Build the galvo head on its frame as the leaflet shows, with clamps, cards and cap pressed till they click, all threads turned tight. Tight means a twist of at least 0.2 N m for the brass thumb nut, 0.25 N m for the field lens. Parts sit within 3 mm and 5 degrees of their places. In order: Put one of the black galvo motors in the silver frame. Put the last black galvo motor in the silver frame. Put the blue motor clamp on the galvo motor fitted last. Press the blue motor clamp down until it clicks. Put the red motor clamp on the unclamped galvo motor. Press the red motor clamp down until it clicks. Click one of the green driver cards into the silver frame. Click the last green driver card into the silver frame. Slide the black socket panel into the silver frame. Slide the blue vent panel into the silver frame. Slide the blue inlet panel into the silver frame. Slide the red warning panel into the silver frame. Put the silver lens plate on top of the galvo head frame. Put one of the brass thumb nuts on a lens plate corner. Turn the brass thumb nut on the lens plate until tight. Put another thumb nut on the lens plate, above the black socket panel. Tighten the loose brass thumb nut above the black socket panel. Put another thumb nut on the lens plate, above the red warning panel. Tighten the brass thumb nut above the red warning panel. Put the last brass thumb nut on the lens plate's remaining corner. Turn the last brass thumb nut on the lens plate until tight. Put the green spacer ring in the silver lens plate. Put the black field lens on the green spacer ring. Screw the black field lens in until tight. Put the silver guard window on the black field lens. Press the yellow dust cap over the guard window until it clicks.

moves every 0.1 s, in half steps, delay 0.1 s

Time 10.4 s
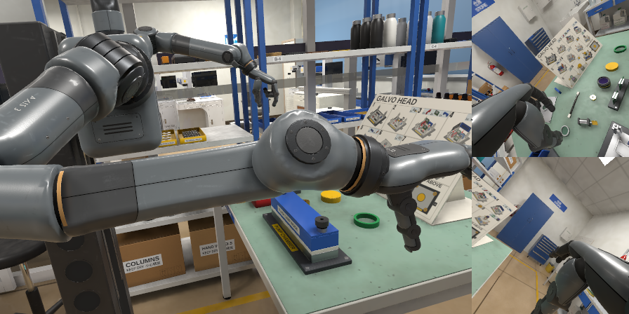C516 R564544332557582505581442507096t517487622i529606623m506607625r482607621e428523319 L529529540501600500402501518024t517481623i526426625m506456575r487459567e419462556

R509502508 B543503567
B544503567
B541503563
B535502554
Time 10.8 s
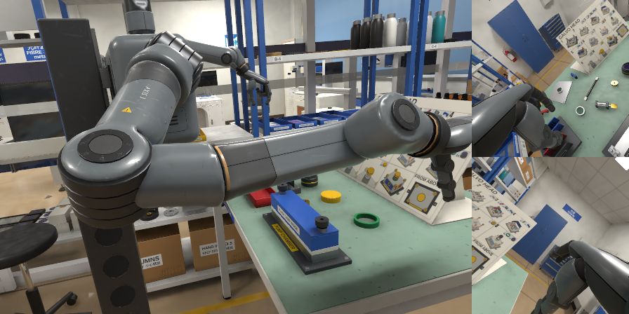C516 R598545368555582516579443523096t517487622i529606623m506607625r482607621e467524329 L524530566500600500400500499024t517481623i526426625m506456575r487459567e412463559

B527501540
R494498495 B516501522
R496498493 L499496496 B506500505
L498496494 B501500489
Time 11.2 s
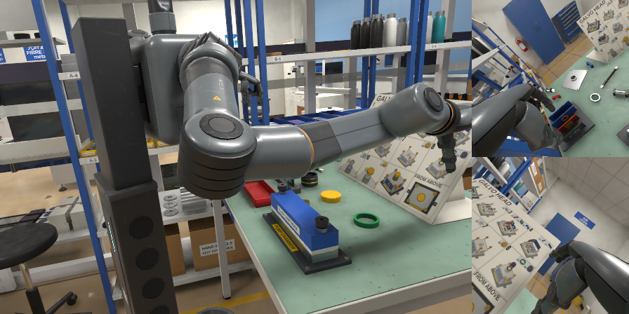C516 R616545395553582522576443532096t517487622i529606623m506607625r482607621e491524340 L518530582500600500401500486024t517481623i526426625m506456575r487459567e407463561

R496498493 B501500475
R499500496 L501500497 B503500462
R502502499 L506502500 B505500450
R502502499 B506500441
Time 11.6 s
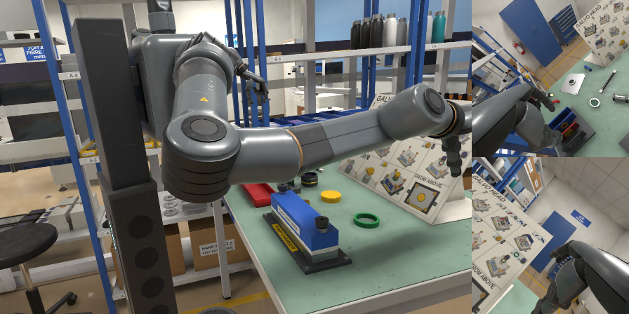C516 R613544385554582519577443528096t517487622i529606623m506607625r482607621e485523338 L526529577501600500400501492024t517481623i526426625m506456575r487459567e416462564

B507500432
L499498496 B507500426
R499500496 B507500422
R499500498 L501500497 B508500423
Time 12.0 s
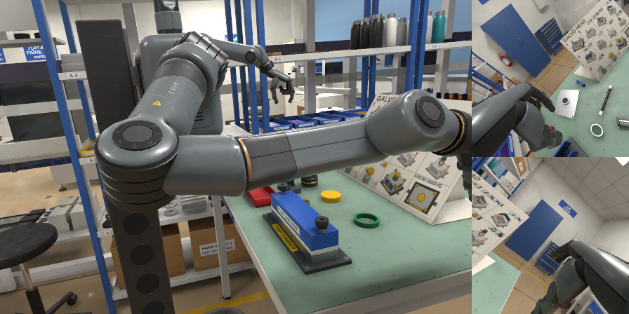C516 R601544355557582509581443513096t517487622i529606623m506607625r482607621e466523334 L553529561500600500401500511024t517481623i526426625m506456575r487459567e442462569

B508500425
B507500430
B506500436
B505500447
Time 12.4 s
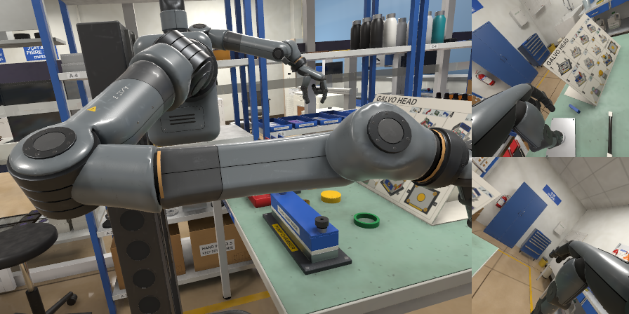C516 R583545328557582497582443497096t517487622i529606623m506607625r482607621e443523334 L577530538500600500405500530024t517481623i526426625m506456575r487459567e472462568

B504500458
R501500502 L499500503 B503500473
R503498503 L499500504 B502500487
R504498505 L498500507
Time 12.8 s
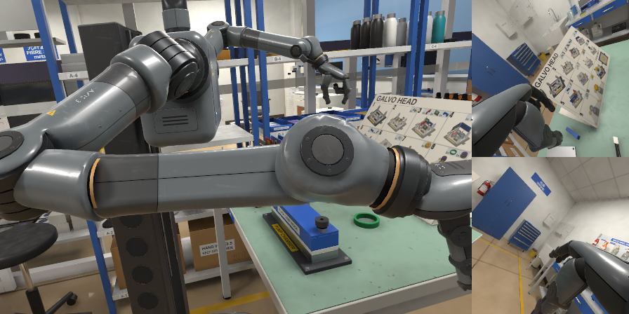C516 R565545309556582489580443484096t517487622i529606623m506607625r482607621e430523336 L591529518500600500411500545024t517481623i526426625m506456575r487459567e489462564

hold
hold
hold
hold
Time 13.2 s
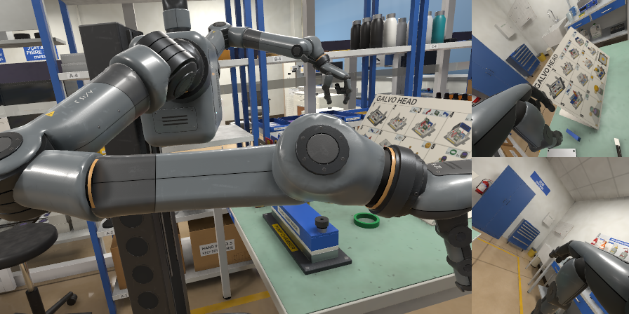C516 R564544309556582488580443483096t517487622i529606623m506607625r482607621e430523336 L592529518500600500411500545024t517481623i526426625m506456575r487459567e490462565

L501500502
L498504513499500498500
L496510528496500495500
L491522553495498489500
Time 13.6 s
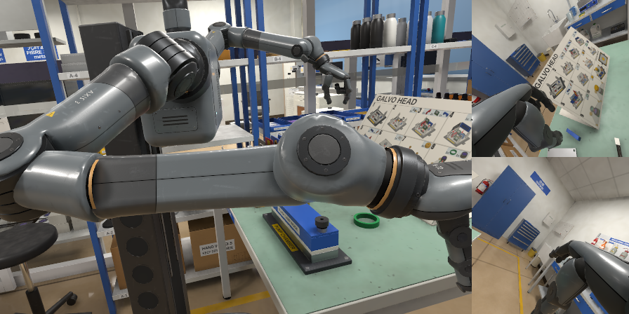C516 R565545309556582488580443483096t517487622i529606623m506607625r482607621e430524336 L592530519501600500411501545024t517481623i526426625m506456575r487459567e489463565

L490532576493498485500
L487538592491498484500
L488540602490496482500
L490542602493496483500e447556517
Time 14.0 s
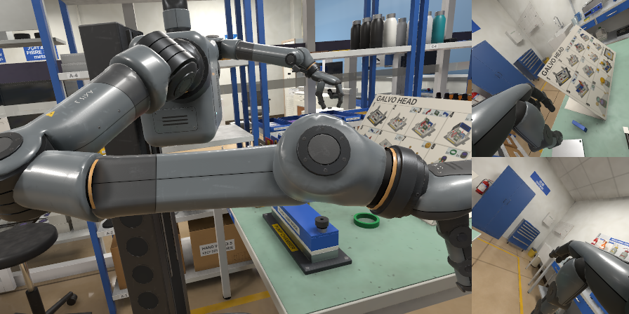C516 R565544309556582488580443483096t517487622i529606623m506607625r482607621e430523336 L590536534510599495411511544024t517481623i526426625m506456575r487459567e479475572

L491544601493498485500
L497546599496498489500
L505548597498498492500
L513550595499498498500
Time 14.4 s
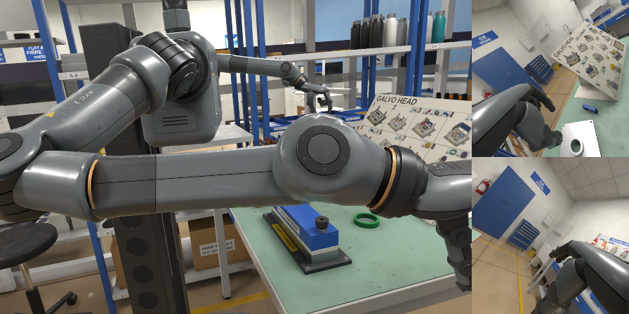C516 R565544309556582488580443483096t517487622i529606623m506607625r482607621e430524336 L588544553520597490412523541024t517481623i526426625m506456575r487459567e470486574

L518552593501498502500
L524554591504498507500
L530556589507498510500
L537556585509498514500
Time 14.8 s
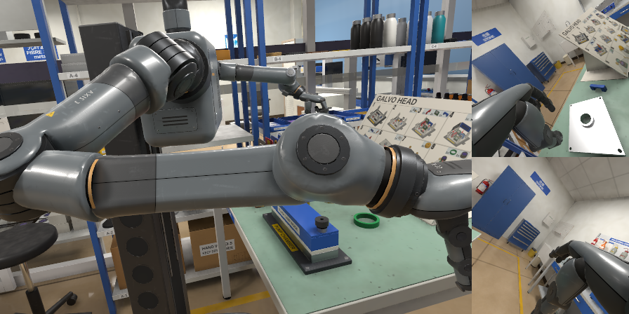C516 R565544309556582488580443483096t517487622i529606623m506607625r482607621e430524336 L591557576520597490411522540024t517481623i526426625m506456575r487459567e476496575

L542560581510498518500
L544556574512498519500
L542550567512498519500
L532534549509500514500
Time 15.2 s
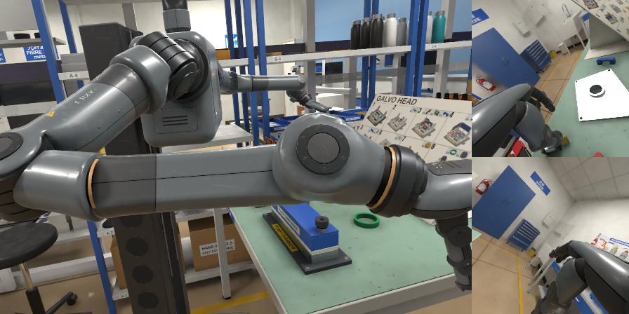C516 R565544309556582488580443483096t517487622i529606623m506607625r482607621e430524336 L598570593508600496409509540024t517481623i526426625m506456575r487459567e494510571

L520520531507500508500
L507508517
hold
hold
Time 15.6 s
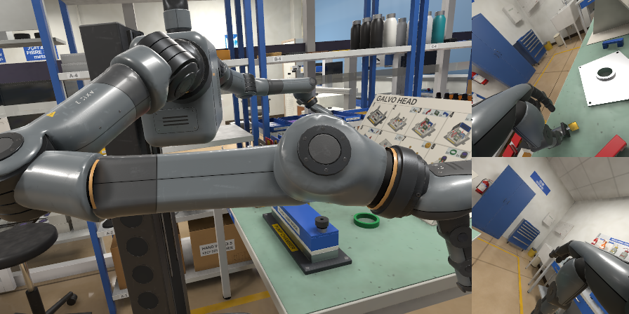C516 R565545309556582488580443483096t517487622i529606623m506607625r482607621e430524336 L603575600500600499409500540024t517481623i526426625m506456575r487459567e510513564

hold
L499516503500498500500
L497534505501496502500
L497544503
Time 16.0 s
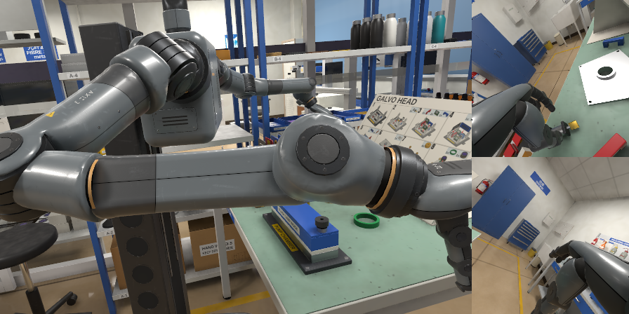C516 R565544309556582488580443483096t517487622i529606623m506607625r482607621e430524336 L602576601500600500408500540024t517481623i526426625m506456575r487459567e510514564

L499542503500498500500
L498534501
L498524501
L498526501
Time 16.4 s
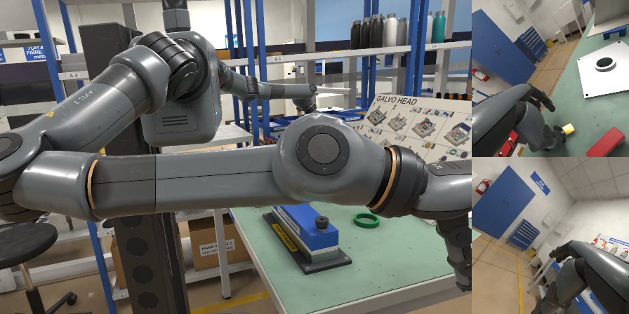C516 R564544309556582488580443483096t517487622i529606623m506607625r482607621e430524336 L602583601500600500407500538024t517482623i526426625m506456575r487459567e513516561

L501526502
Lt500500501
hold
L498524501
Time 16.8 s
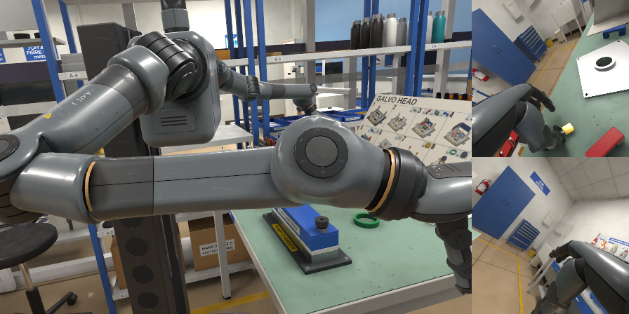C516 R564545308556582488580443483096t517487622i529606623m506607625r482607621e430524336 L602583601499600501407499538024t517482623i526426625m506456575r487459567e514516561

L499516503
L499504503
L501484502
L500462500
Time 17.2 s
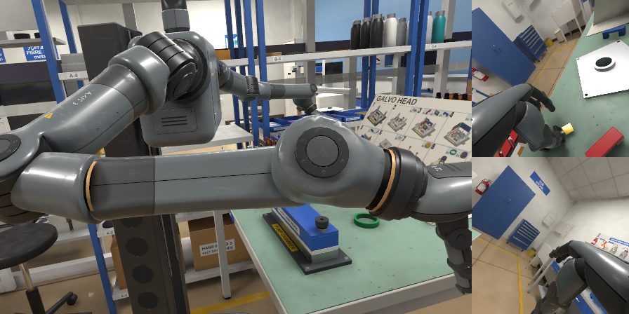C516 R564545308556582488580443483096t517487622i529606623m506607625r482607621e430524336 L602583601499600501407498538024t517482624i526426625m506456575r487459567e512516562

L497456499
L497466499
L500482500e497486505
hold
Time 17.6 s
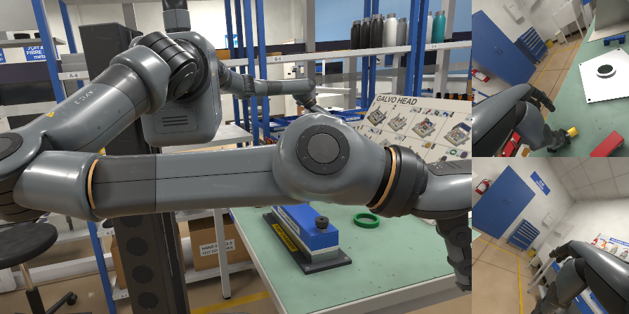C516 R565544309556582488580443483096t517487622i529606623m506607625r482607621e430524336 L602577601499600500408499538024t517482624i526426625m506456575r487459567e509514564

hold
hold
L488498495500486500500
L479496492500476500500
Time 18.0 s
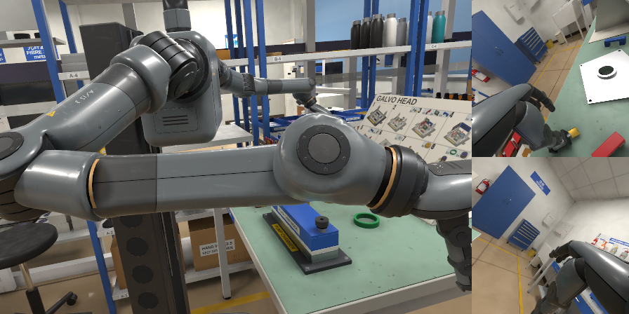C516 R565544309556582488580443483096t517487622i529606623m506607625r482607621e430523336 L602575602499600500408499538024t517482624i526426625m506456575r487459567e509512565

L480498508500478500500
L490498528499486498500
L498502526
hold
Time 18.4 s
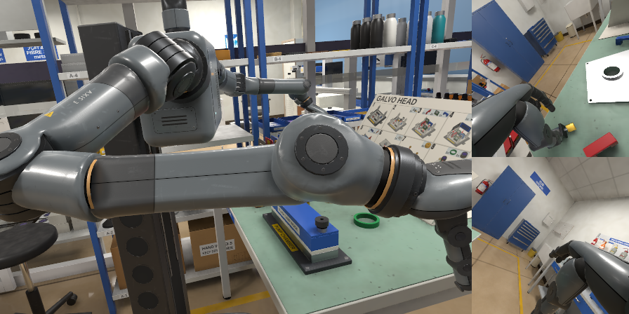C516 R564544309556582488580443483096t517487622i529606623m506607625r482607621e430523336 L598575604500600500403500524024t517482624i526426625m506456575r487459567e500511569

hold
L499498498500500500500
L500502500
L501518502
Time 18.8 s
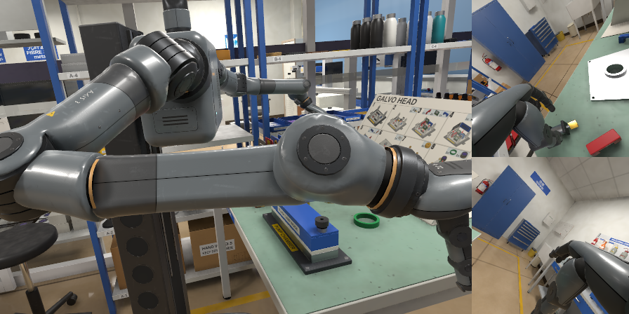C516 R565544309556582488580443483096t517487622i529606623m506607625r482607621e430523336 L598575605500600500403500524024t517482624i526426625m506456575r487459567e501511568

L499536503501498502500
L498544501
L498542501
L500532500
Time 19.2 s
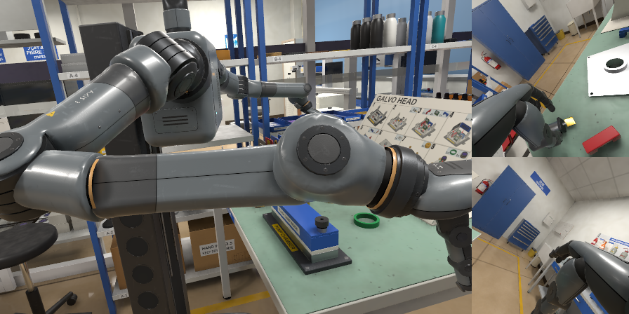C516 R565544309556582488580443483096t517487622i529606623m506607625r482607621e430523336 L598580605499600500403499523024t517482624i526426625m506456575r487459567e502514567

L500520500
L500510500
hold
hold
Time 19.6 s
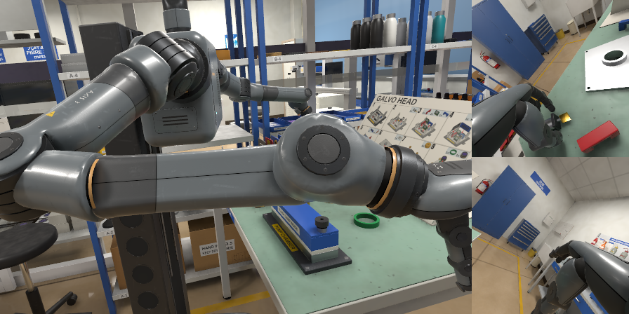C516 R565544309556582488580443483096t517487622i529606623m506607625r482607621e430523336 L598586605499600500403499523024t517482624i526426625m506456575r487459567e504517565

hold
Lt500494500i499506500
hold
Lt500494500i499506500
Lt500494500i499506500
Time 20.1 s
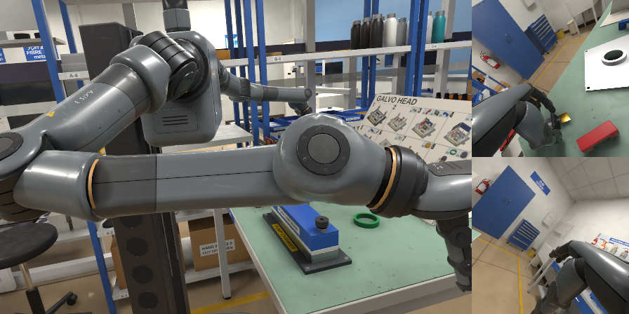C516 R565544309556582488580443483096t517487622i529606623m506607625r482607621e430524336 L598586605499600500403499523018t517478624i526430625m506456575r487459567e504517565

Lt500495500i499506500
Lt500495500i499506500
Lt501494498i500506498
Lt502483495i499516494m500500497r500500498
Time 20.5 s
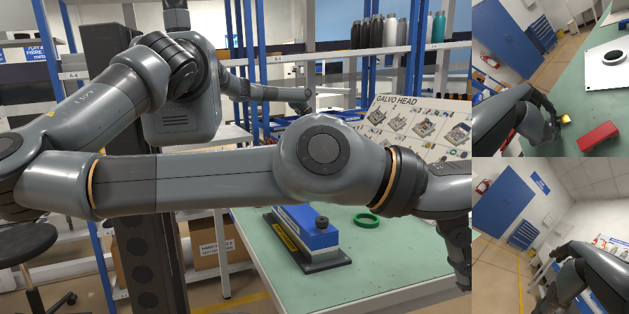C516 R565544309556582488580443483096t517487622i529606623m506607625r482607621e430524336 L598586605499600500403499523011t516474624i525435626m506456575r487459567e504517565

Lt503474490i498525489r500500497
Lt504471489i498527488m500500497
Li498528487m500500497r500500497
Lt507473490m500500497r500500497
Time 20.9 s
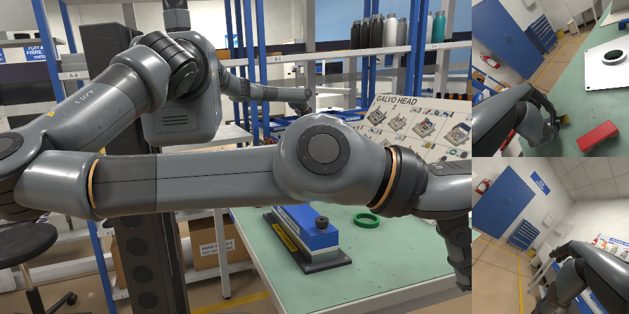C516 R565544309556582488580443483096t517487622i529606623m506607625r482607621e430524336 L598586605499600500403499523008t514471623i525436625m506456572r487459564e504517565

Lm500500497
Lt508473490m500500497r500500497
hold
L500490500t509473490m500500497r500500497
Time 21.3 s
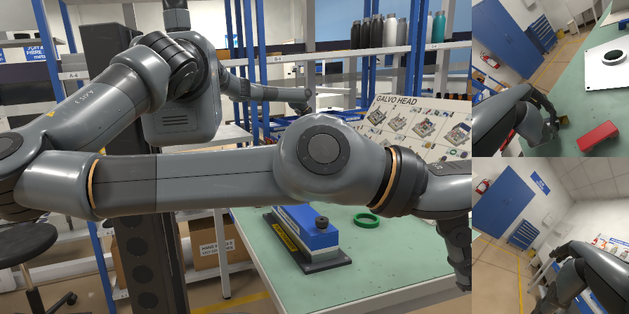C516 R565544309556582488580443483096t517487622i529606623m506607625r482607621e430524336 L598586605499600500403499523007t513470623i525436625m506456568r487459560e504517565

L500476500
L499452498m500500497r500499498
L498424494
L497414478e464450526
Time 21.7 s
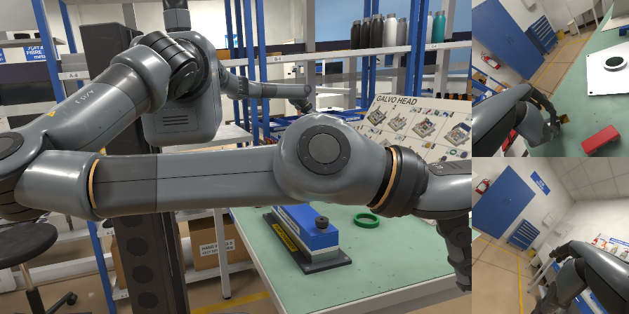C516 R565544309556582488580443483096t517487622i529606623m506607625r482607621e430524336 L598579605499600500403499523008t514471623i525436625m506456565r487459558e502514567

L498420454m500499499r500499499e460448525
L497438430e457446522
L500448412497500499500
L500456404
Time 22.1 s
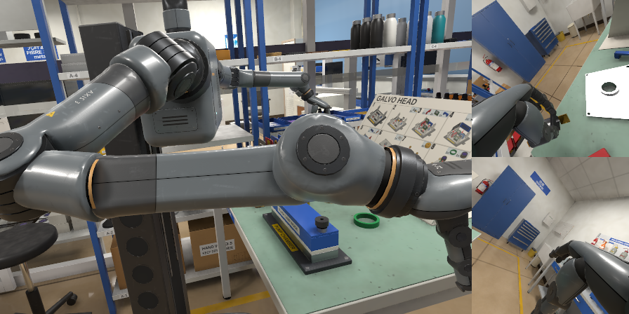C516 R565544309556582488580443483096t517487622i529606623m506607625r482607621e430524336 L598564594499600501403499523008t514471623i525436625m506455564r486458557e493504572

L498456400
L496458401
L498456400
L499454402
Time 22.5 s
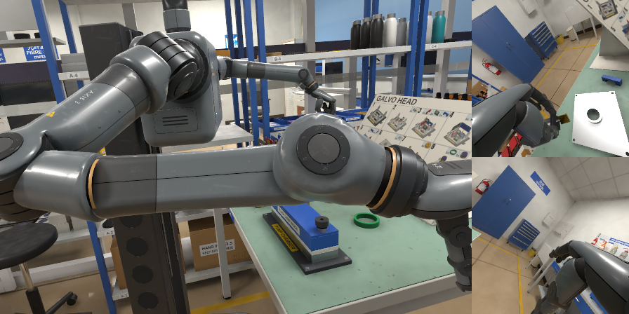C516 R565544309556582488580443483096t517487622i529606623m506607625r482607621e430524336 L598554573500600500403500522008t514471623i525436625m506455563r486458557e487493574

L500456404498498501500t509473490i498529487
L500456404
L500456404
L499456402
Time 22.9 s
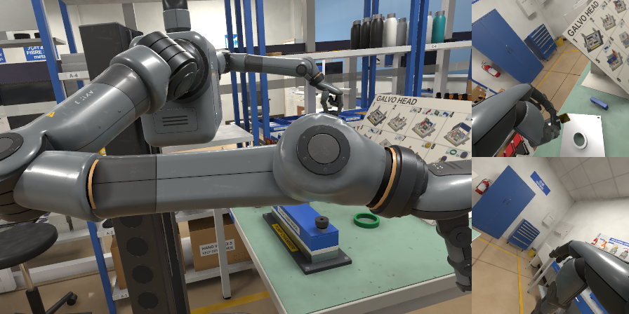C516 R565544309556582488580443483096t517487622i529606623m506607625r482607621e430524336 L598545552500600500402500521009t516471623i525436625m506455563r486458557e487486573

L499456402
L500456404
L500456404
L499456402
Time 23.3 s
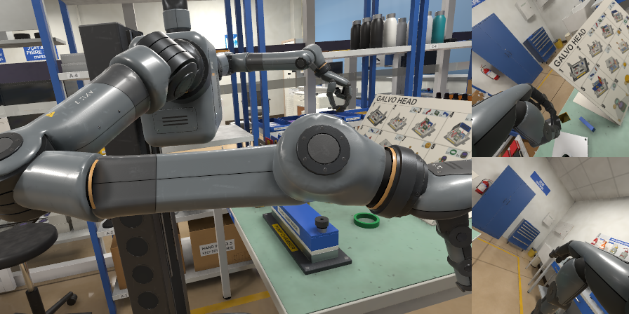C516 R565544309556582488580443483096t517487622i529606623m506607625r482607621e430524336 L598536531500600500402500521009t517471623i525436625m506455563r486458557e491489573

L500456404499500498500
L500456404
L499456402
L500458406
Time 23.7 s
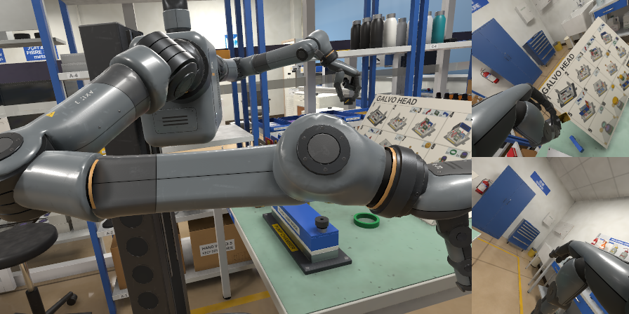C516 R565544309556582488580443483096t517487622i529606623m506607625r482607621e430524336 L598526510501600500402501521009t517471623i525436625m506455563r486458557e501496570

L501462414
L500468433
L499478456
L497488478
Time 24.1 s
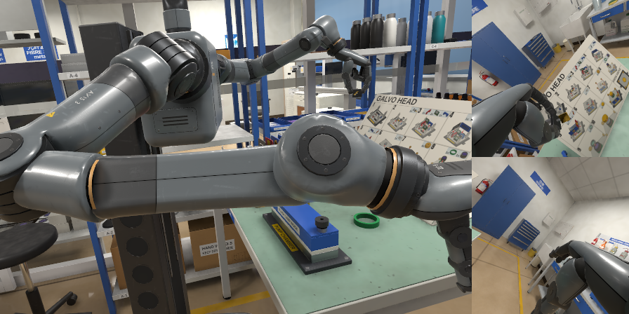C516 R565545309556582488580443483096t517487622i529606623m506607625r482607621e430524336 L599519493501600500402501521009t517471623i525436625m506455563r486458557e515500564

L498496492
hold
hold
hold
B498500502
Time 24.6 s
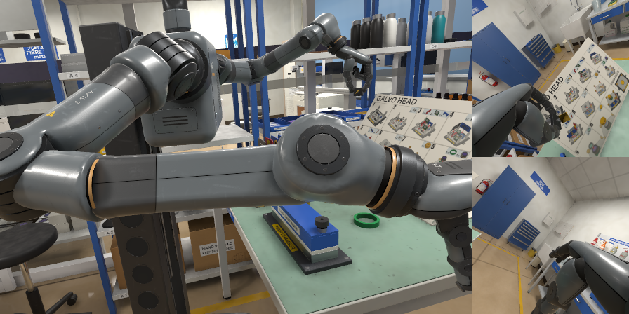C516 R565544309556582488580443483096t517487622i529606623m506607625r482607621e430524336 L599518491501600499402501521009t517471623i525436625m506455563r486458557e517500562

L500498500 B494500510
B487500523
R497498503 B481499536
R497496503 L493496504 B474499547
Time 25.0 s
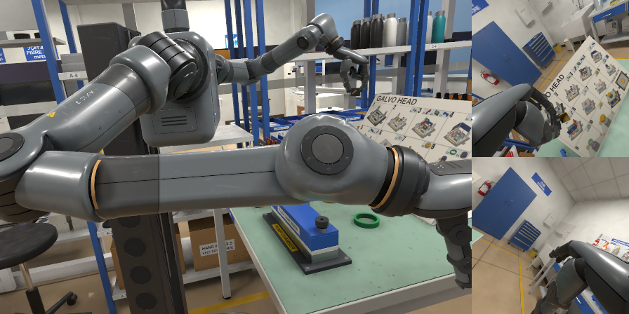C516 R566545312556582490581443485096t517487622i529606623m506607625r482607621e431524335 L596518495501600500402501518009t517471623i525436625m506455563r486458557e512500564

B469498556
R499498503 B464498563
L496498501 B460497570
B457497574
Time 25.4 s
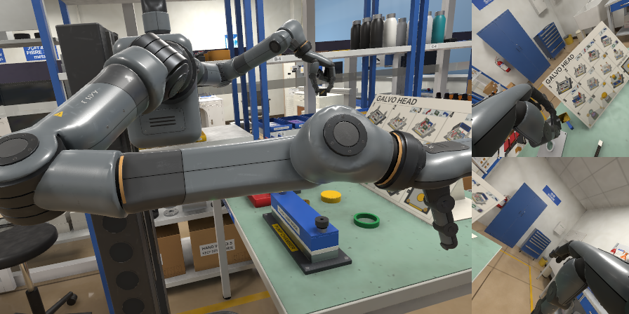C516 R573544331557582499582443499096t517487622i529606623m506607625r482607621e436524333 L573518517501600500400501502009t517471623i525436625m506455563r486458557e480500571

B456497578
B455496578
B454496579
L499498498502498499500 B456496575
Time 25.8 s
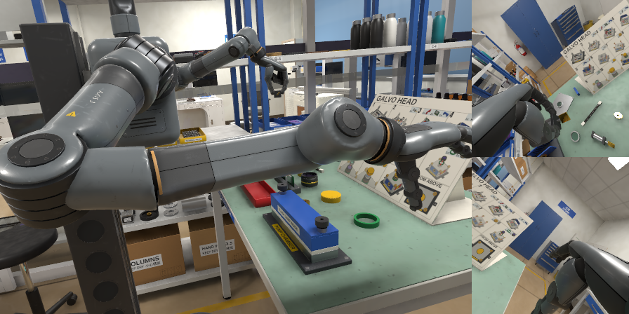C516 R577544356556582510581443515096t517487622i529606623m506607625r482607621e444524330 L540518538501600500402501483009t517471623i525436625m506455563r486458557e431500572

B457497571
B462497565
B465498558
B471498550
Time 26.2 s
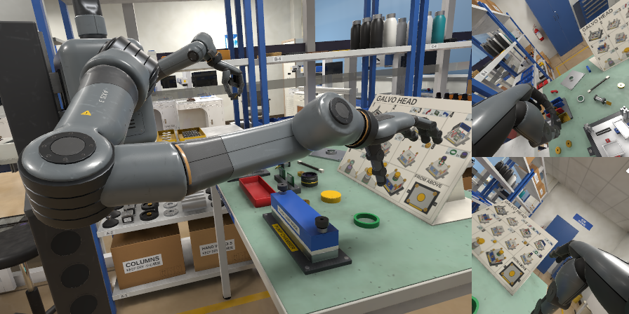C516 R576544385553582522575443532096t517487622i529606623m506607625r482607621e452524329 L498518553501600501408502460009t517471623i525436625m506455563r486458557e386500563

L504502501t505472490 B476498540
R501502497 L504500499 B482499530
B488499518
L504500499
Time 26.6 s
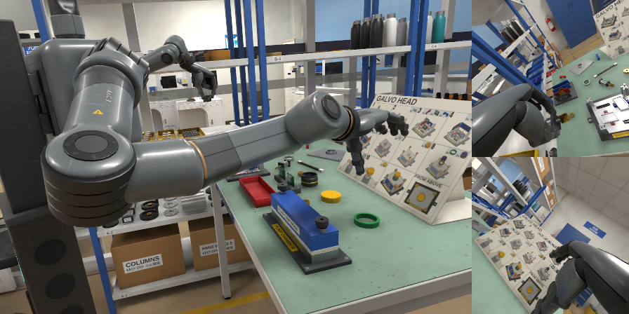C516 R571544403549582530569443544096t517487622i529606623m506607625r482607621e456524329 L469518558501600501416502446009t516471623i525436625m506455563r486458557e361500553

R504502499 L506500500500502500500
hold
L503500501
R497498499
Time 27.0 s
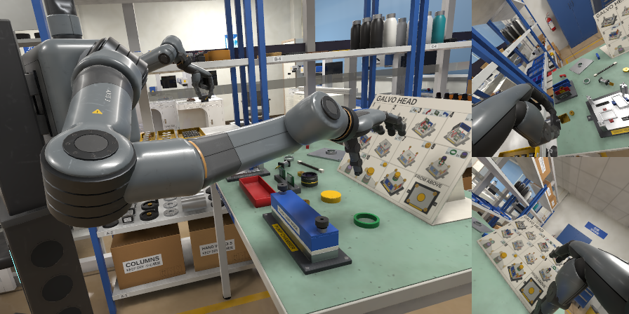C516 R571545403548582531569443544096t517487622i529606623m506607625r482607621e456524329 L468518558501600501416502447009t515471623i525437625m506455563r486458557e360500552

hold
hold
hold
hold
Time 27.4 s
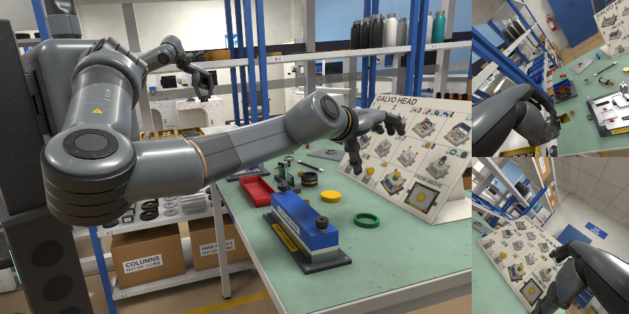C516 R571544404548582531569443544096t517487622i529606623m506607625r482607621e456524329 L467518558502600501416502446009t515471623i525437625m506455563r486458557e360500551

hold
L513524502
L529550506
L544568499t508472490
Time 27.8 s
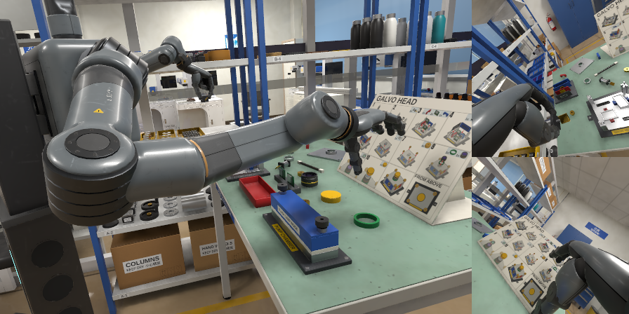C516 R571544404548582531569443544096t517487622i529606623m506607625r482607621e456524329 L468520558501600501416502446009t515471623i525437625m506455563r486458557e360501552

L550574487
L551570468
L548562452
L546552433501500497500
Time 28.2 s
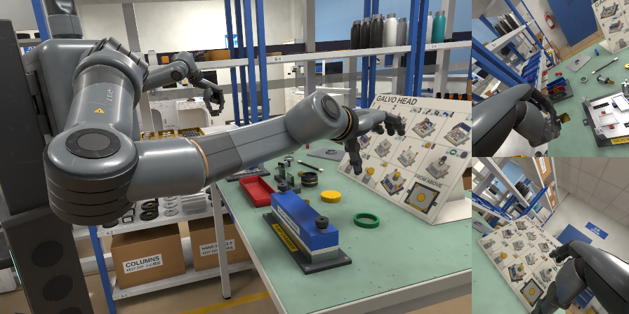C516 R571545404548582531569443545096t517487622i529606623m506607625r482607621e456524329 L477533557501600501416501446009t516471623i525437625m506455563r486458557e369510551

L547548421
L546546419
L545548421
L534560435503500501500e547530481
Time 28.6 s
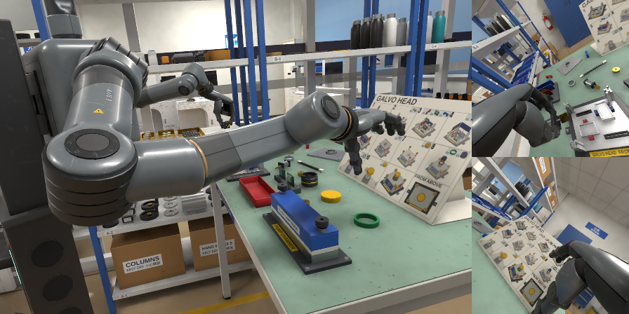C516 R571544404548582531569443544096t517487622i529606623m506607625r482607621e456524329 L489546540502600501416502446009t517471624i525437625m506455563r486458557e380518549

L524574455506500505500e533526484
L511584476508500506500
L503582491510500505500
L499562498508500504500
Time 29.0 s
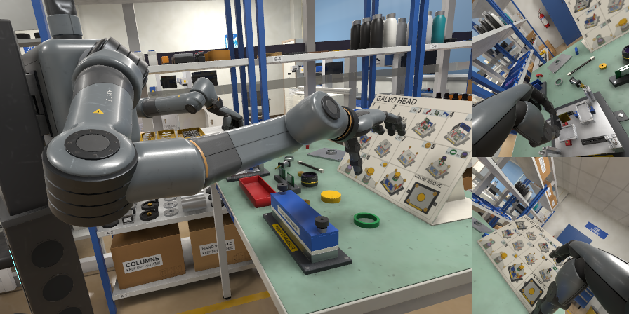C516 R571545404548582531569443544096t517487622i529606623m506607625r482607621e456524329 L495562530499600505416502446009t517471624i525437625m506455563r486458557e388524545

L499538498505500503500
L500518500
hold
hold
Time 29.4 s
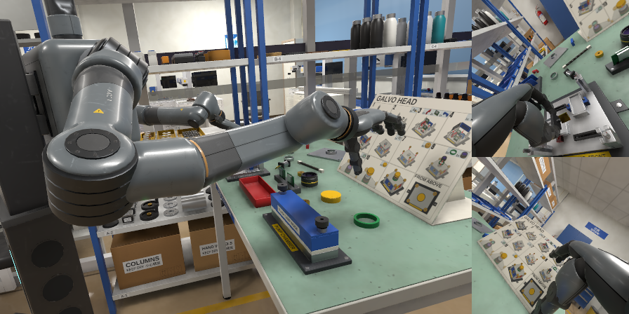C516 R571545404548582531569443544096t517487622i529606623m506607625r482607621e456524329 L494571530496599510416502446009t517472624i525437625m506455563r486458557e389528543

hold
L499504504489506497500
L499512509475510493500
L498514513470510492500
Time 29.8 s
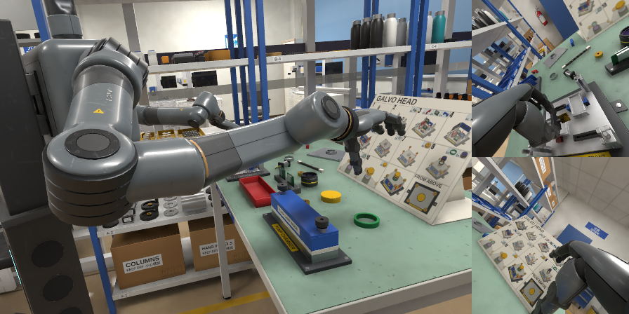C516 R571545404548582531569443544096t517487622i529606623m506607625r482607621e456524329 L495572530497600506415501448009t517472624i525437625m506455563r486458557e388528543

L498512513473510494500
L500506508484506495500
L499502503493502498500
L500498500
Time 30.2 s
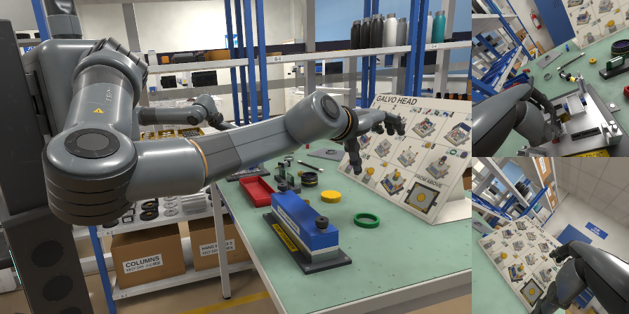C516 R571544404548582531569443544096t517487622i529606623m506607625r482607621e456524329 L494575532502599488411496454009t517472624i525437625m506455563r486458557e382528544

hold
L500500500
L500506500
L502510499
